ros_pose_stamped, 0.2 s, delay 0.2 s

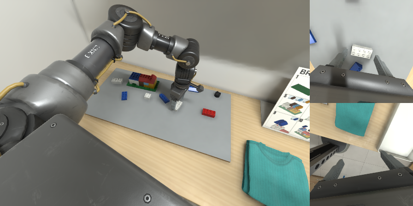R 313 -409 284, 0 0 -100, 61 -79 0, 110. L 563 178 55, 0 1 -100, -100 7 0, 79. Base. Head 32 51. Camera 115 40 606, 53 33 -78, 53 -85 0
right_pose: {position: {x: 0.3127, y: -0.4092, z: 0.2840}, orientation: {x: 0.947, y: 0.322, z: -0.001, w: 0.000}}
right_gripper: {position: 0.1097}
left_pose: {position: {x: 0.5631, y: 0.1776, z: 0.0552}, orientation: {x: -0.684, y: 0.730, z: 0.004, w: 0.002}}
left_gripper: {position: 0.0794}
base: {forward: 0.0000, left: 0.0000, turn_left: 0.000}
head: {pan: 0.558, tilt: 0.891}

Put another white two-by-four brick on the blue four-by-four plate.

left_pose: {position: {x: 0.5626, y: 0.1772, z: 0.0408}, orientation: {x: -0.684, y: 0.729, z: 0.004, w: 0.002}}
